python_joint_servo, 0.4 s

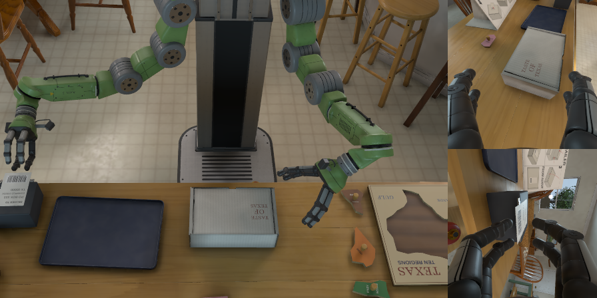R joints 71 11 39 52 101 -90 -47, 490 -654 91, 98 3 -21, 21 0 98, 29, tips 18 -22 147, 18 23 146, -18 24 146, -18 -22 147. L joints 15 20 64 28 98 -124 62, 653 136 145, 25 -77 -59, -95 -31 0, 126, tips 18 79 144, 18 -79 144, -18 -79 144, -18 79 144. Torso joints 576. Base. Camera 1335 -118 1216, -62 5 -78, 3 100 4
right.servo_j([1.231, 0.194, 0.678, 0.910, 1.754, -1.569, -0.828])
right.gripper.move(0.029)
right.move_thumb(0.018, -0.022, 0.147)
right.move_index(0.018, 0.023, 0.146)
right.move_middle(-0.018, 0.024, 0.146)
right.move_ring(-0.018, -0.022, 0.147)
left.servo_j([0.257, 0.341, 1.109, 0.481, 1.716, -2.158, 1.075])
left.gripper.move(0.126)
left.move_thumb(0.018, 0.079, 0.144)
left.move_index(0.018, -0.079, 0.144)
left.move_middle(-0.018, -0.079, 0.144)
left.move_ring(-0.018, 0.079, 0.144)
torso.move(0.576)
base.move(0.000, 0.000, 0.000)

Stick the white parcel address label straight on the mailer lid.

right.servo_j([1.186, 0.231, 0.631, 0.876, 1.726, -1.497, -0.886])
right.gripper.move(0.015)
right.move_thumb(0.018, -0.014, 0.147)
right.move_index(0.018, 0.016, 0.147)
right.move_middle(-0.018, 0.017, 0.146)
right.move_ring(-0.018, -0.012, 0.147)
left.servo_j([0.258, 0.339, 1.111, 0.481, 1.718, -2.160, 1.077])
left.gripper.move(0.112)
left.move_thumb(0.018, 0.068, 0.147)
left.move_index(0.018, -0.057, 0.147)
left.move_middle(-0.018, -0.058, 0.146)
left.move_ring(-0.018, 0.058, 0.146)
